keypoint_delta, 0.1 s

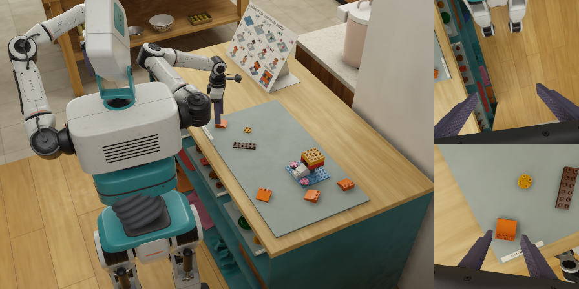R -31 1305 1648, 0 100 0, -16 0 -99, 61. L -441 994 1559, 0 100 0, -95 0 -32, 128. Base. Camera 2165, -2 67 75, 100 3 0

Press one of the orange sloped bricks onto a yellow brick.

R500500500499500500499501500 L500500500 B500500500
